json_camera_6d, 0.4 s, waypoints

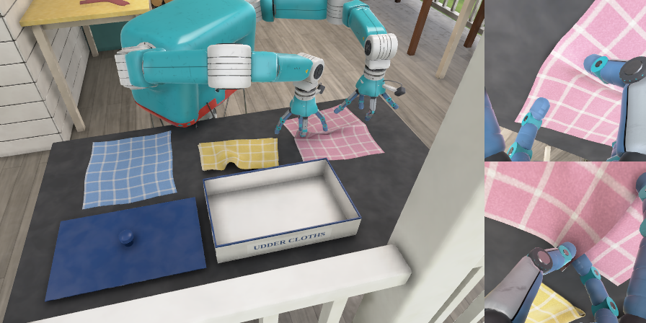R 185 -99 1098, 3 73 68, 4 68 -73, 0, tips 0 4 122, 75 0 121, 0 17 122, -75 0 122. L 387 -159 1107, 3 73 68, 4 68 -73, 48, tips 0 30 123, 96 0 109, 0 -31 123, -90 0 114. Base. Camera 719, -3 -73 -69
{"right": {"position": [0.185, -0.099, 1.098], "rotation": [0.998, -0.055, 0.010, 0.044, 0.680, -0.732], "gripper": 0.000, "thumb": [0.000, 0.004, 0.122], "index": [0.075, 0.000, 0.121], "middle": [0.000, 0.017, 0.122], "ring": [-0.075, 0.000, 0.122]}, "left": {"position": [0.387, -0.159, 1.107], "rotation": [0.999, -0.053, 0.010, 0.043, 0.678, -0.733], "gripper": 0.048, "thumb": [0.000, 0.030, 0.123], "index": [0.096, 0.000, 0.109], "middle": [0.000, -0.031, 0.123], "ring": [-0.090, 0.000, 0.114]}, "base": [0.000, 0.000, 0.000]}

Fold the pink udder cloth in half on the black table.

{"right": {"position": [0.188, -0.087, 1.101], "rotation": [0.999, -0.048, 0.004, 0.036, 0.681, -0.731], "gripper": 0.000, "thumb": [0.000, 0.014, 0.114], "index": [0.075, 0.000, 0.122], "middle": [0.000, -0.001, 0.113], "ring": [-0.075, 0.000, 0.122]}, "left": {"position": [0.387, -0.163, 1.107], "rotation": [0.999, -0.040, 0.002, 0.028, 0.683, -0.730], "gripper": 0.048, "thumb": [0.000, 0.030, 0.123], "index": [0.096, 0.000, 0.109], "middle": [0.000, -0.031, 0.123], "ring": [-0.094, 0.000, 0.110]}, "base": [0.000, 0.000, 0.000]}
